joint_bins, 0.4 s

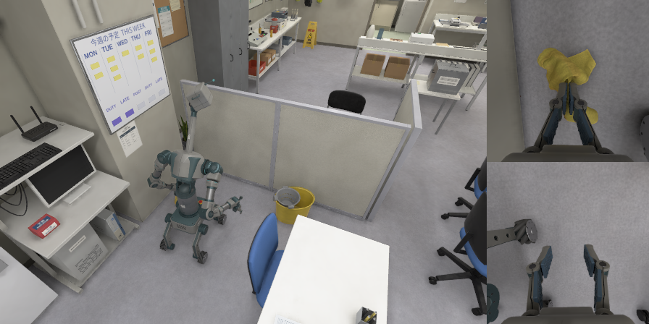R joints -26 3 28 126 -147 59 -18, 185 -384 308, 27 1 -96, -10 -99 -3, 52. L joints 17 31 -33 74 -7 -44 42, 320 369 94, 24 26 -94, -6 -96 -28, 2. Torso joints 21. Base. Camera -1168 -947 2197, 71 26 -66, 34 -94 -1

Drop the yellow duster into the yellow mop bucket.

128 128 128 128 128 128 128 138 144 123 121 154 139 107 121 0 128 128 128 128
